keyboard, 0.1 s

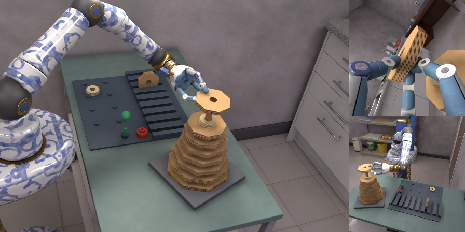R 180 767 1051, 61 0 -79, 0 100 0, 9, tips 0 -18 146, 6 7 143, -6 7 143. Base. Camera 1091, 7 63 77, 99 -11 0

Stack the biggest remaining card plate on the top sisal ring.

> f6 s1 x9
